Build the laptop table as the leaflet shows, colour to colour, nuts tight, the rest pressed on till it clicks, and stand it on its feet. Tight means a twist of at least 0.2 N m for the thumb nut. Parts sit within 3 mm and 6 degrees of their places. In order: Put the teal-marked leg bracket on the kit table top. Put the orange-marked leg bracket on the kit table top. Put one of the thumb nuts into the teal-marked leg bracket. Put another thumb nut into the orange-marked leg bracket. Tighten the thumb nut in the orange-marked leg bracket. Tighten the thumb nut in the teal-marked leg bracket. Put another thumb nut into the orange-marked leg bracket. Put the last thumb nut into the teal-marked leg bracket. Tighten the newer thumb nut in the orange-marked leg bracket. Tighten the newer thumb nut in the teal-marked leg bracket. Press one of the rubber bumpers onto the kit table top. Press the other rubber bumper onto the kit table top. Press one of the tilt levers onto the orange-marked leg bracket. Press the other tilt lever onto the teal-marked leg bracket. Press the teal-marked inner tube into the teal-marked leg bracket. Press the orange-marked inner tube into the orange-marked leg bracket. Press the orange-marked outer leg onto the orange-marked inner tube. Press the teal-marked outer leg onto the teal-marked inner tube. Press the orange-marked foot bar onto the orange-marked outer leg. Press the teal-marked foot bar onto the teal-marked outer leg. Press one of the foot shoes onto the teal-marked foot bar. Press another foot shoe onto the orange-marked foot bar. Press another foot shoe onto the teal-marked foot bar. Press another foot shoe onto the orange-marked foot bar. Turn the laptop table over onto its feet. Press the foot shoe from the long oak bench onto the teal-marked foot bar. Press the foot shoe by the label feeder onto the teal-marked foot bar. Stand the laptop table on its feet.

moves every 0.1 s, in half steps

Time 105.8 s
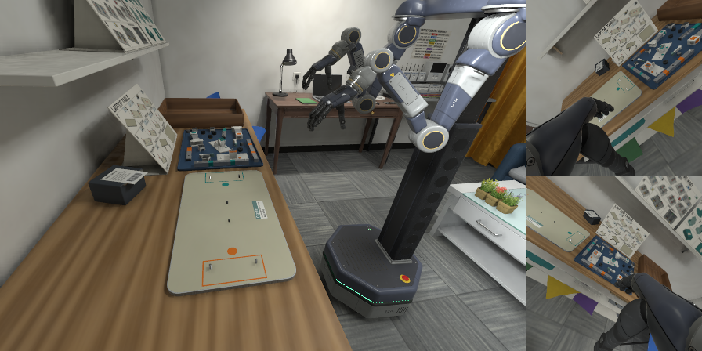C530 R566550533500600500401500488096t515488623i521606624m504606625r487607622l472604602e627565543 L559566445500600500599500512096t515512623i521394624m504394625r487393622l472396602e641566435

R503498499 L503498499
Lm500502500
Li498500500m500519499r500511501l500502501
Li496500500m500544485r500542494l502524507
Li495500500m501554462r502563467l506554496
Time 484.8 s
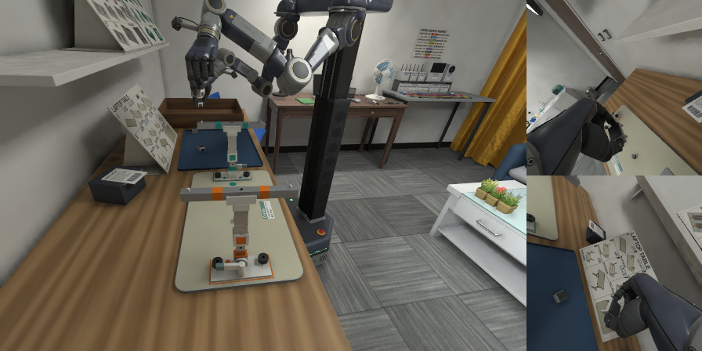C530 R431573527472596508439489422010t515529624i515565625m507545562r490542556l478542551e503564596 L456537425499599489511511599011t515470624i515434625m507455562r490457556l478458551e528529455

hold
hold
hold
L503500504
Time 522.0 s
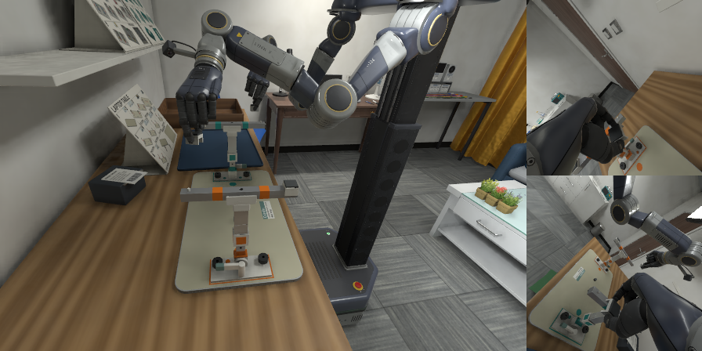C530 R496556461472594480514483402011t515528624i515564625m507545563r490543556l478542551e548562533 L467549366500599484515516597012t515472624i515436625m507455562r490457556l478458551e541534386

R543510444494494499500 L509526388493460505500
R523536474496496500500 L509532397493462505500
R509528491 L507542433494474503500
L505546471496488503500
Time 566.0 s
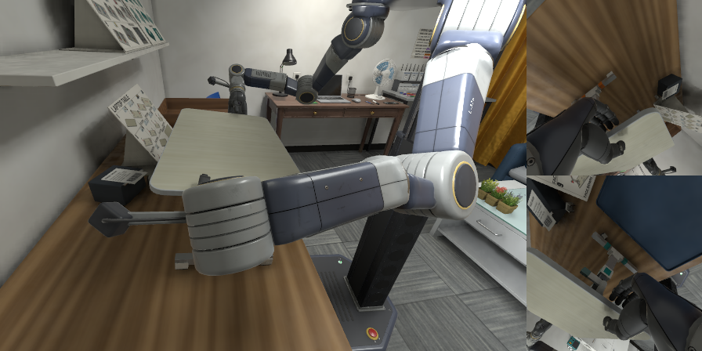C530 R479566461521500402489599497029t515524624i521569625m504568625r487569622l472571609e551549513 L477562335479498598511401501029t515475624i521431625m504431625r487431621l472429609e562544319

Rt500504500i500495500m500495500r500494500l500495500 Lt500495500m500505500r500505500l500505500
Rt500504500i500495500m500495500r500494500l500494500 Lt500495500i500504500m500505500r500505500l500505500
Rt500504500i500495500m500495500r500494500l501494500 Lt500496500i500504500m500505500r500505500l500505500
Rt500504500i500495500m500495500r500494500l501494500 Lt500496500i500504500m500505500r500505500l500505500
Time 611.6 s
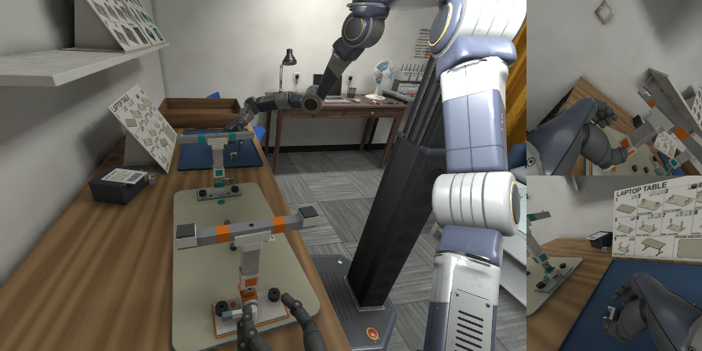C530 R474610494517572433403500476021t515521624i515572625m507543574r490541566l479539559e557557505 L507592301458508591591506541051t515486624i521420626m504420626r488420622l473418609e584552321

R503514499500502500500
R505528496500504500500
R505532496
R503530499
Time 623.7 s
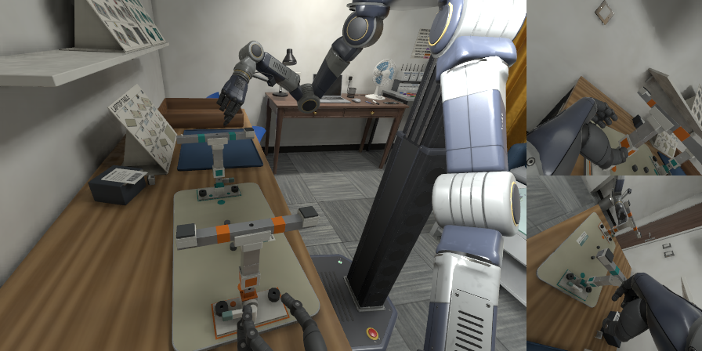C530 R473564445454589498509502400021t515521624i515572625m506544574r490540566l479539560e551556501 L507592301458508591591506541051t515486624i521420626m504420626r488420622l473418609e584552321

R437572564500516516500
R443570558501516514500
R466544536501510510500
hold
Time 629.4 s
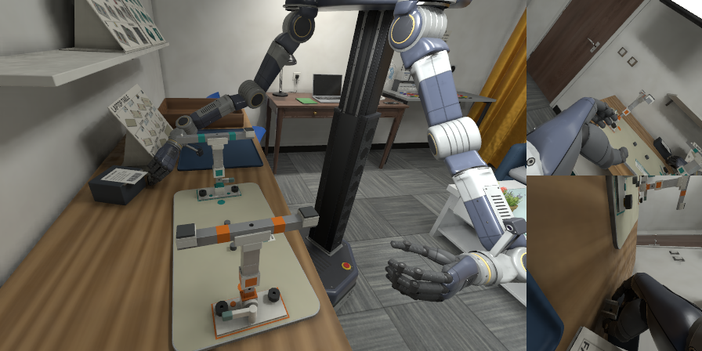C530 R405620435429567476533500405021t515521624i515572625m506544574r490540566l479539560e492556508 L572592330414508550551506586051t515486624i521420626m504420626r488420622l473418609e623552390

hold
Rt500504500i500496500
Rt500505500i500495500
Rt500505500i500495500
Rt500504500i500495500
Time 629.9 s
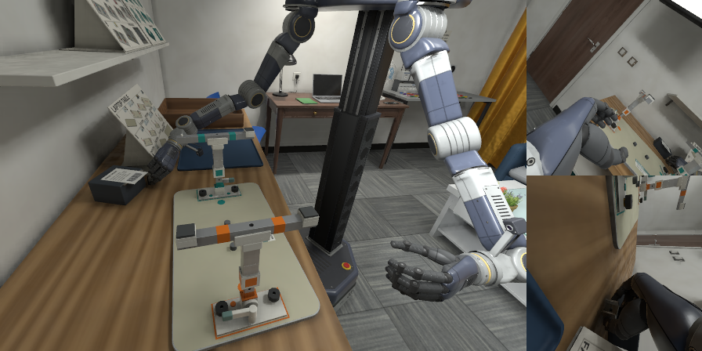C530 R405620435429567476533500405016t515525624i515568625m506544574r490540566l479539560e492556508 L572592330414508550551506586051t515486624i521420626m504420626r488420622l473418609e623552390

Rt500504500i500495500
Rt500499500i500499500
Rt501508498i501492498m500500499r500500499l500501499
Rt501516496i502484495m500500497r500500497l501500497
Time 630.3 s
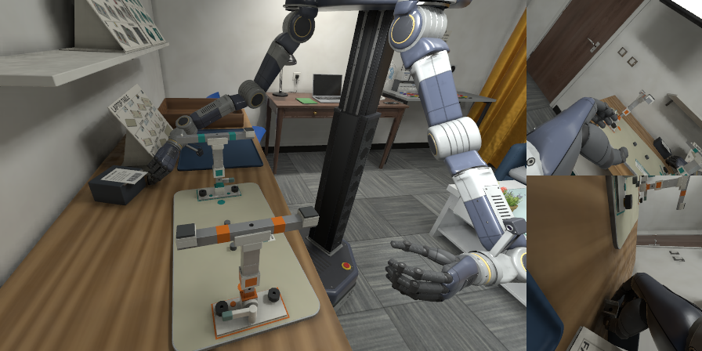C530 R405620435429567476533500405014t515526624i515566626m506544574r490540566l479539560e492556508 L572592330414508550551506586051t515486624i521420626m504420626r488420622l473418609e623552390

R503496504t502521493i503480492l501500497
R510480506i503481493m500500497r500500497l501501497
R524466511t502522493i504480493m500500497r500500497l501501497
R543468517m500500497r500500497e539522542
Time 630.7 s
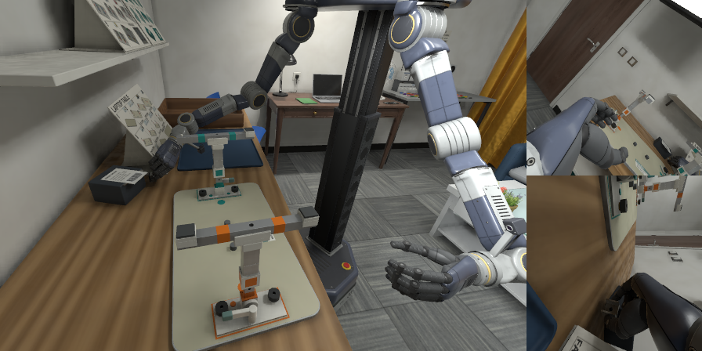C530 R407617436429567476533500405011t515528624i516564625m507544570r490540562l479540555e495558512 L572592330414508550551506586051t515486624i521420626m504420626r488420622l473418609e623552390

R557478520m500500497r500500497l500500498e553526541
R563482523498502499500
R561484527498506499500m500500497r500501497l500500498
R544488531500518500500
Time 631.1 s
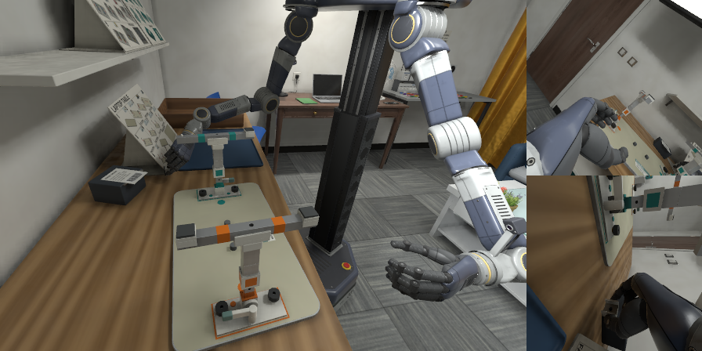C530 R421612442429567477531500405010t515528624i517564625m507544566r490540559l479540553e510565519 L572592330414508550551506586051t515486624i521420626m504420626r488420622l473418609e623552390

R526494535500530500500t503521494m500500497l500501498
R515496538500536500500
R511496538500538500500m500501498r499501499l500501499
R509498537500536500500
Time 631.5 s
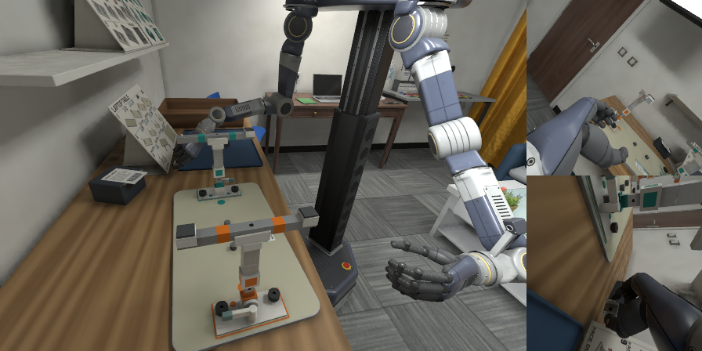C530 R425611450426567496505500400011t515529624i517564625m507544563r490541557l478541551e525568517 L572592330414507550551506586051t515486624i521420626m504420626r488420622l473418609e623552390

R510498535500536500500
R509498537500536500500t504521493r500502499l500501500
R509500537500536500500
R509500537502536501500
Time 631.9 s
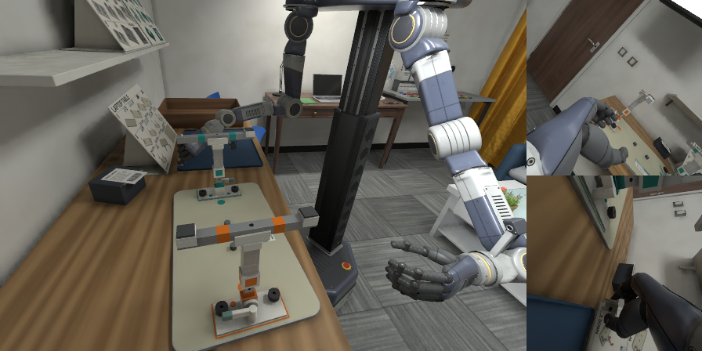C530 R427611459428567516478499403011t515529624i517564625m507545563r490543556l478542551e534569515 L572592330414507550551506586051t515486624i521420626m504420626r488420622l473418609e623552390

R509498537502536501500
R508498539500538500500
R508498539500538500500
R506498538500536500500
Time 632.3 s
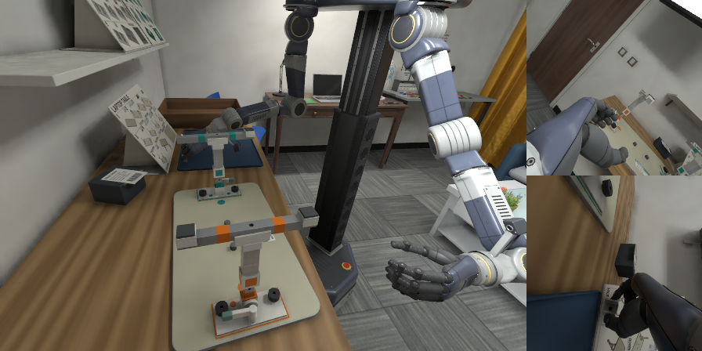C530 R429611467435567536451500413011t516529624i517565625m507545563r490543556l478542551e538568515 L572592330414507550551506586051t515486624i521420626m504420626r488420622l473418609e623552390

R506498538500536500500
R506498538500538500500
R506498538500538500500
R506498538500536500500
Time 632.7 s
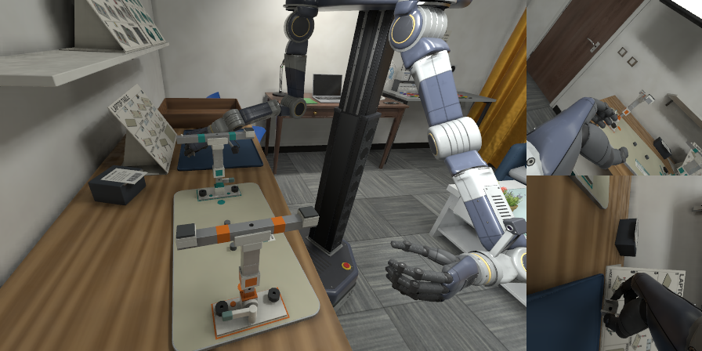C530 R431611476448567553429500430011t516529624i517565625m507545563r490543556l478542551e537568515 L572592330414507550551506586051t515486624i521420626m504420626r488420622l473418609e623552390

R506502535500534500500
R504520525500524500500
R501536514500512500500
R501538507
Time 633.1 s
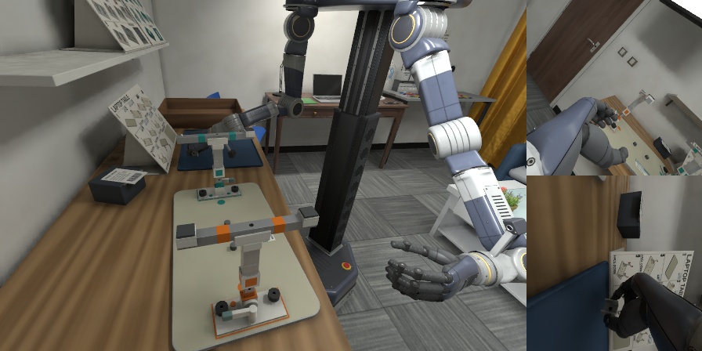C530 R432615482458567561417500444011t516529624i517565625m507545563r490543556l478542551e534569515 L572592330414508550551506586051t515486624i521420626m504420626r488420622l473418609e623552390

R501530503t504521493
R501518503500500500500
hold
hold
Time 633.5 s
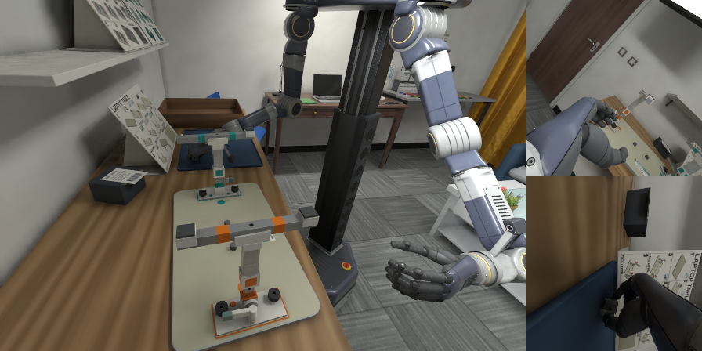C530 R432619482459567562417500444011t517529624i517565625m507545563r490543556l478542551e533568515 L572592330414508550551506586051t515486624i521420626m504420626r488420622l473418609e623552390

Rt502516495i501484495
Rt500505499i500494499
Rt499499500i500501500
Rt500498500i501502500
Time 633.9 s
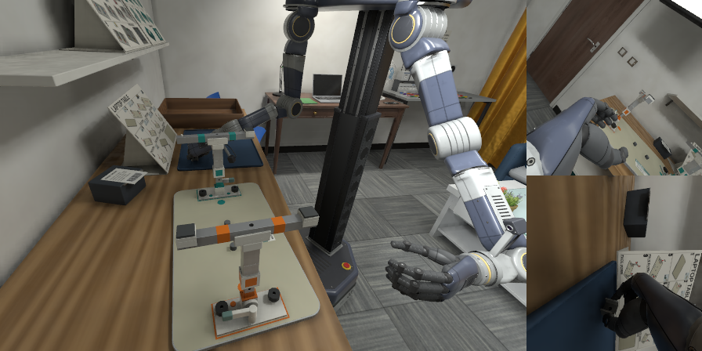C530 R432619482459567562417500444013t517527624i517566626m507545563r490543556l478542551e533569515 L572592330414507550551506586051t515486624i521420626m504420626r488420622l473418609e623552390

Rt500497500i501503500
Rt500496500i500504500
Rt499495500i499504500m500499505r500498504l501498503
Ri498503500m500499506r500499503l500499503
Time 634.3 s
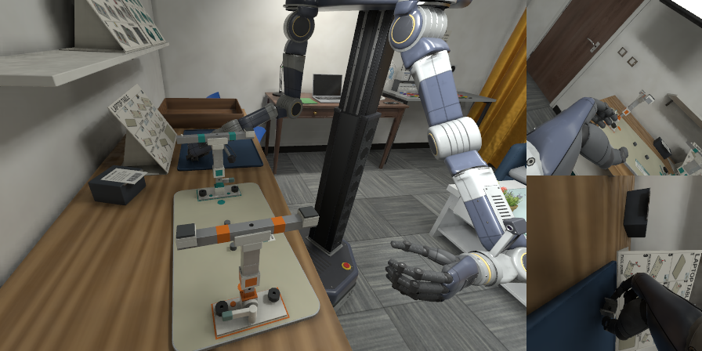C530 R432619482459567562417500444019t517523624i517570626m507545564r490543557l478541552e533569515 L572592330414507550551506586051t515486624i521420626m504420626r488420622l473418609e623552390

Rt498498500m500500506r500498506l501498505
Rm500500506r500499504l500499503
R501496503m500500505r500500504
R501474503r500500502l500500502
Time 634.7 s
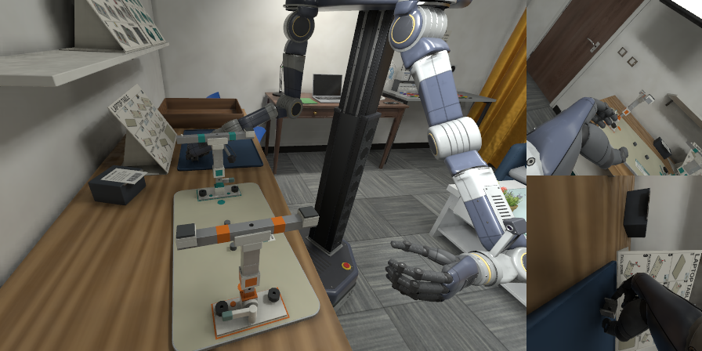C530 R432619482459567562417500444021t515521624i516572626m507544572r490541563l478540556e534569515 L572592330414508550551506586051t515486624i521420626m504420626r488420622l473418609e623552390

R501454503498500499500r500500502
R500460504487502490500m500500501r500500502
R498476508475502484500r500500502l501500502
R496486507469500481500
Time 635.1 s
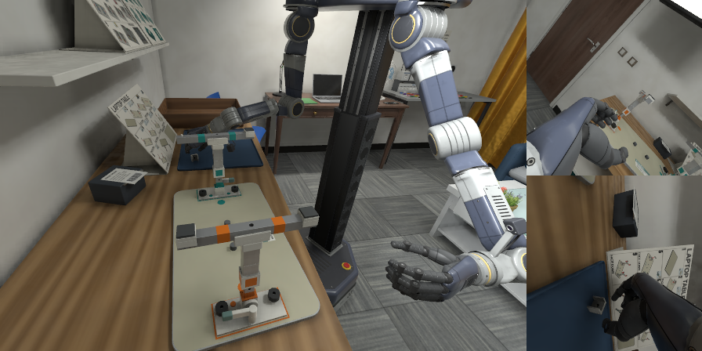C530 R433611482464575555417500445022t515521624i516572626m507544574r490541565l478540558e535568515 L572592330414507550551506586051t515486624i521420626m504420626r488420622l473418609e623552390

R496490507469500478500r500499501
R495490509467500477500
R495490509466500479500
R495490509466500479500
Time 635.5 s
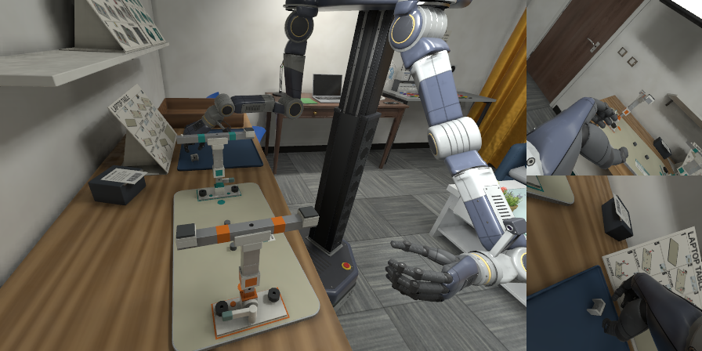C530 R432610482478591534417500445022t515521624i516572626m507544574r490540566l479539559e534569515 L572592330414507550551506586051t515486624i521420626m504420626r488420622l473418609e623552390

R497492510463500475500
R497492510462500474500
R495492509460500473500
R495492509456500471500
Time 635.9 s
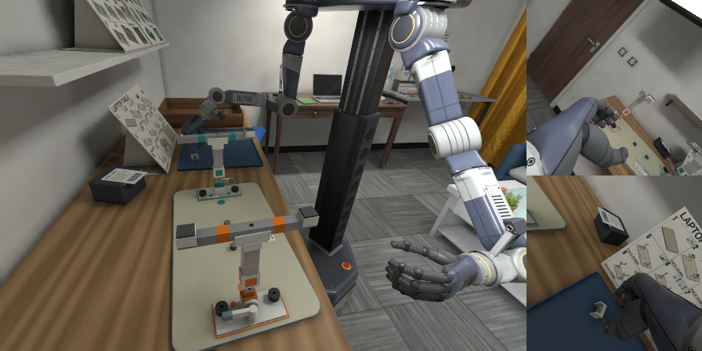C530 R432608483496600506417500444022t515521624i516572626m507544574r490540566l479539559e528568515 L572592330414507550551506586051t515486624i521420626m504420626r488420622l473418609e623552390

R494494510453500469500e455494519
R494494510453500469500
R494494510451500468500
R494494510451502468500
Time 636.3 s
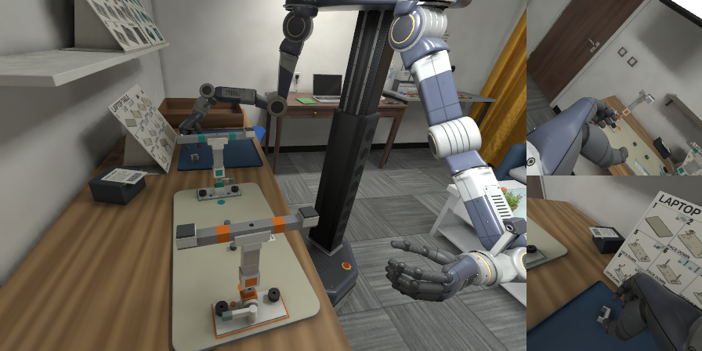C530 R431607483520594471417500444022t515521624i516572626m507544574r490540566l479539559e518567519 L572592330414508550551506586051t515486624i521420626m504420626r488420622l473418609e623552390

R496494511452502467500
R497496510452500467500
R495500509455500470500
R497518505469500481500
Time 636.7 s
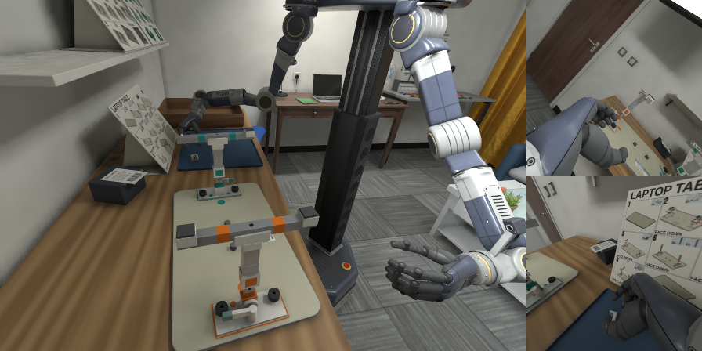C530 R431606484540570441417500444022t515521624i516572626m507544574r490540566l479539559e507563523 L572592330414508550551506586051t515486624i521420626m504420626r488420622l473418609e623552390

R501536503486500492500
R502526501
R502508501
hold
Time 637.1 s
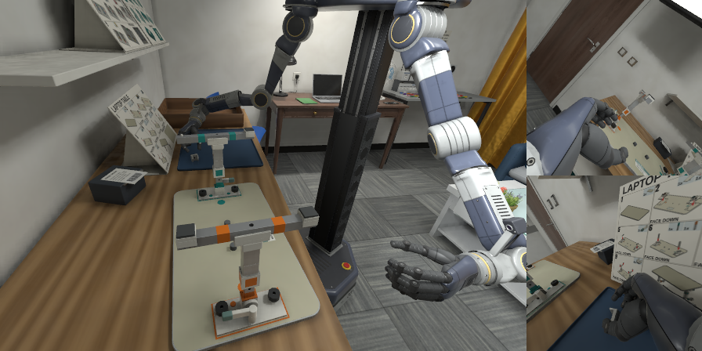C530 R431610484542564436417500444022t515521624i516572626m507544574r490540566l479539559e503561523 L572592330414508550551506586051t515486624i521420626m504420626r488420622l473418609e623552390

hold
R502500501
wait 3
R504512500
R504526500498502499500
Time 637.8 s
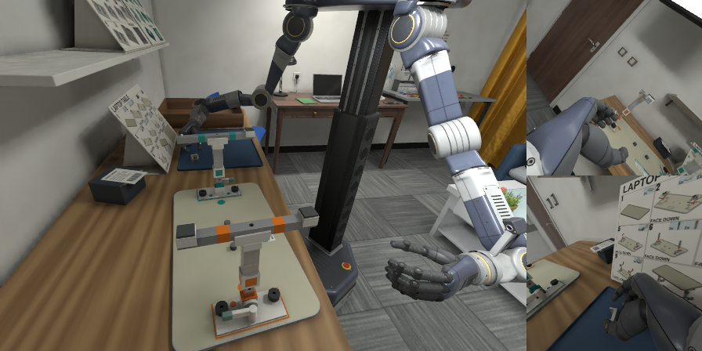C530 R431611484542565437417500444022t515521624i516572626m507544574r490540566l479539559e503561523 L572592330414508550551506586051t515486624i521420626m504420626r488420622l473418609e623552390

R503532499
R502530501
R501526503
R501520503t500504500i499495500
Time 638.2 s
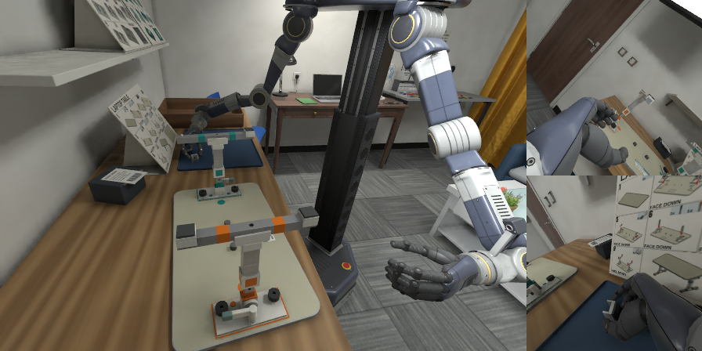C530 R431618484542564436416500445022t515521624i516572626m507544574r490540566l479539559e501560523 L572592330414508550551506586051t515486624i521420626m504420626r488420622l473418609e623552390

R502510501t500505500i499494500
R502502501t500505500i500494500
Rt500504500i501493500
Rt500504500i501493500
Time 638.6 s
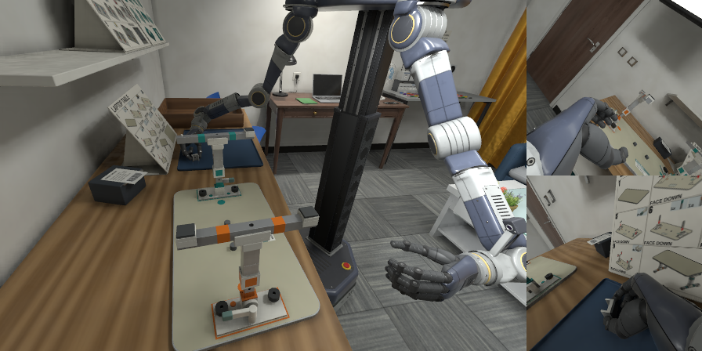C530 R431620484542564436416500445014t515526624i515566626m507544574r490540566l479539559e500560523 L572592330414508550551506586051t515486624i521420626m504420626r488420622l473418609e623552390

Rt500504499i500494498
Rt501512497i502488496m500500498r500500498l500500498
Rt502521494i503481493m500500497r500500497
R501494503t502522493i503480493m500500497r500500497l501500497
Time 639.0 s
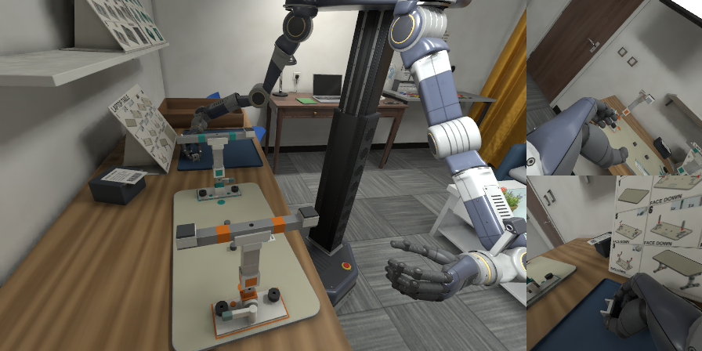C530 R431620484542564436416500445012t515527624i515563626m507544572r490540564l479540558e500560523 L572592330414508550551506586051t515486624i521420626m504420626r488420622l473418609e623552390

R501470503t502523493i504479492m500500497r500500497
R501444498502500501500m500500497r500500497l501500498
R504438489502496508500m500500497r500500497l500500498
R507444474504490518500m500500497r500500497l500500498
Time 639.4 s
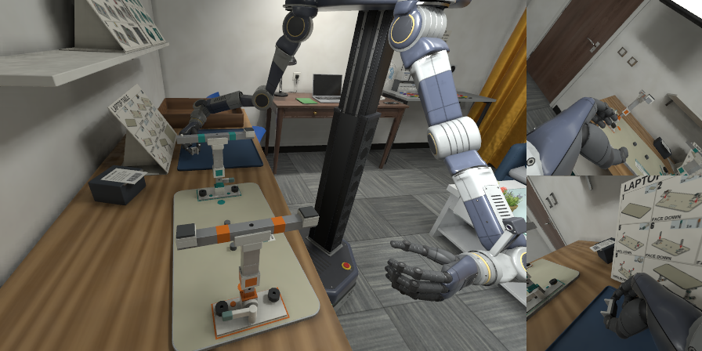C530 R432610483541566437417498444011t515527624i518563626m507544569r490540561l479540555e505562522 L572592330414508550551506586051t515486624i521420626m504420626r488420622l473418609e623552390

R513450452506482531500
R516450434509478542500t504522493m500500497r500501497l500501498
R518444426511474547500
R519434424511474547500m500500497l500501498
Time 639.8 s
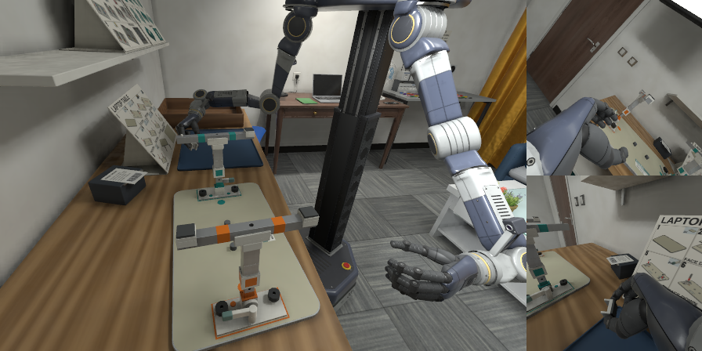C530 R434599470528581448431480431011t515527624i518563626m507544565r490540558l479540553e512565518 L572592330414508550551506586051t515486624i521420626m504420626r488420622l473418609e623552390

R520424422511474547500e516506495
R520420422511474547500t504522493m500501498r499501499l500501499
R520416422509474546500
R520416422509474546500
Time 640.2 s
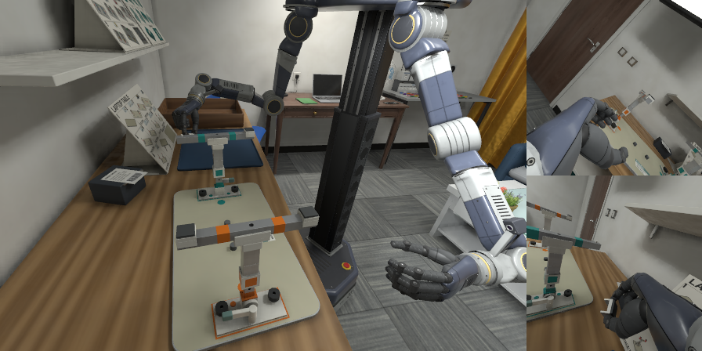C530 R437584454509591459453467418011t515527624i518563626m507545563r490541557l478541551e514566517 L572592330414508550551506586051t515486624i521420626m504420626r488420622l473418609e623552390

R519418424511476547500t504522493r500502499
R521422425511476547500
R522428423511474547500
R521434425510474549500
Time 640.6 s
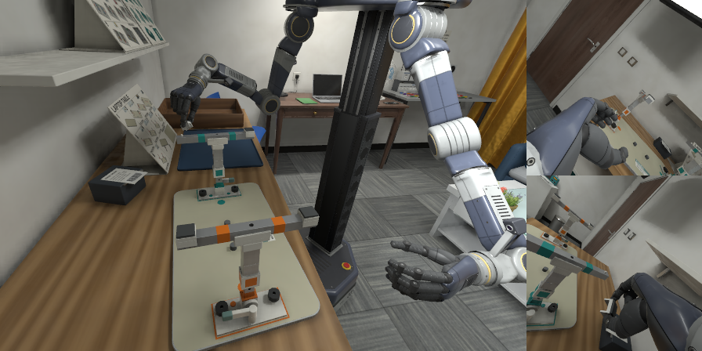C530 R441566437482592466483463409012t516527624i518563626m507545562r490543556l478542551e508564514 L572592330414508550551506586051t515486624i521420626m504420626r488420622l473418609e623552390

R520446427510474549500
R520460427511474547500
R521478429511474547500
R519496437510476544500
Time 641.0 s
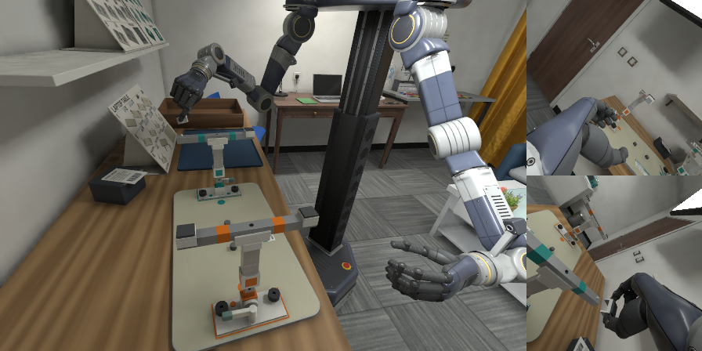C530 R445555417453582467519473406012t517527624i518563626m507545562r490543556l478542551e500561510 L572592330414508550551506586051t515486624i521420626m504420626r488420622l473418609e623552390

R512522461506484531500
R506538485501492514500t504522493
R503528499
hold
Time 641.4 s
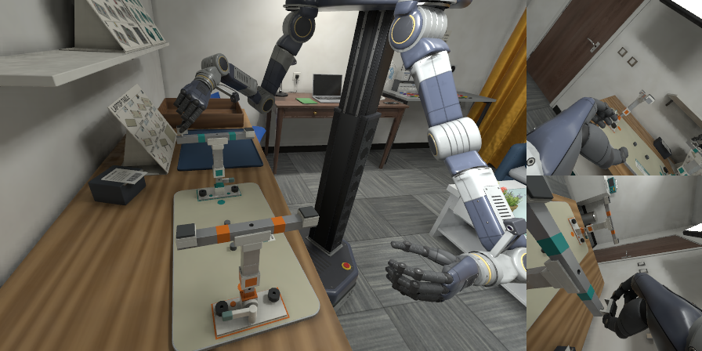C530 R446561411444575465530480407012t518527624i518563626m507545562r490543556l478542551e502562509 L572592330414508550551506586051t515486624i521420626m504420626r488420622l473418609e623552390

hold
hold
hold
hold
R499506502498500503500
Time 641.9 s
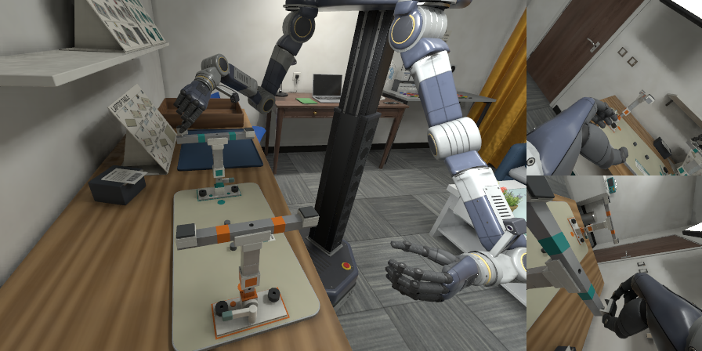C530 R446561411444575465530479407012t518527624i518563626m507545562r490543556l478542551e502562509 L572592330414507550551506586051t515486624i521420626m504420626r488420622l473418609e623552390

R497510501496500507500
R498508499
R501502498
R501500498508500502500
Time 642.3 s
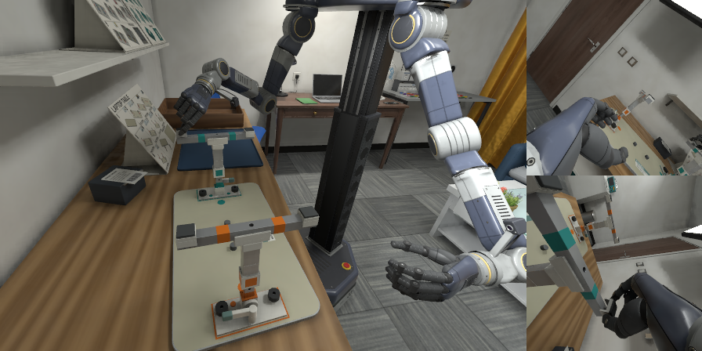C530 R446562411442573464531479407012t518527624i518563626m507545562r490543556l478542551e504563510 L572592330414508550551506586051t515486624i521420626m504420626r488420622l473418609e623552390

R502502497515500506500
R502502497518500508500e473486492
R504502497519500506500
R503504499516500504500
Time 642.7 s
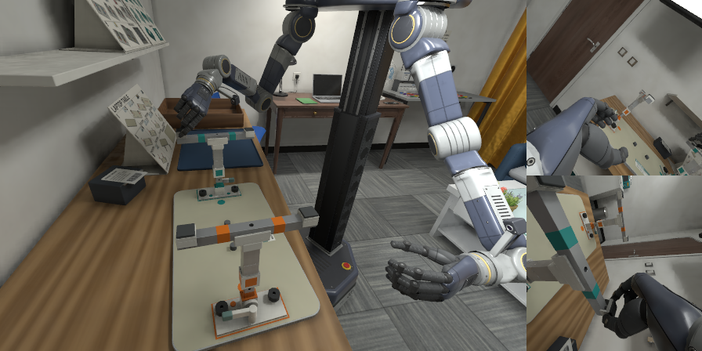C530 R446563410438574473531491405012t518527624i518563626m507545562r490543556l478542551e499560508 L572592330414508550551506586051t515486624i521420626m504420626r488420622l473418609e623552390

R502506501511500504500
R501506503508500502500
R501504503
R501502503
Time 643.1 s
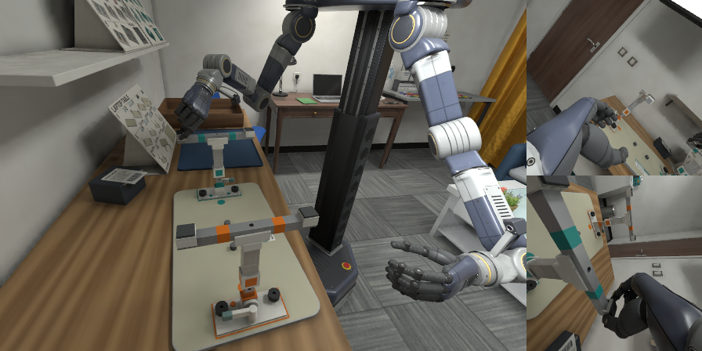C530 R446565410437575479531500405012t518527624i518563626m507545562r490543556l478542551e497559506 L572592330414507550551506586051t515486624i521420626m504420626r488420622l473418609e623552390

hold
hold
R501500503
R501502503t502517495i500483494
Rt501506499i500494499
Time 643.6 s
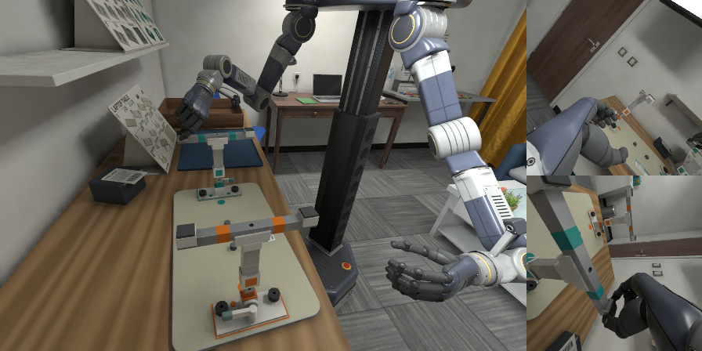C530 R446565410437575479531500405012t518527624i518563626m507545562r490543556l478542551e498559507 L572592330414507550551506586051t515486624i521420626m504420626r488420622l473418609e623552390

Rt500499500i501501500
Rt500498500i501502500
Rt500497500i501503500
Rt500496500i500504500
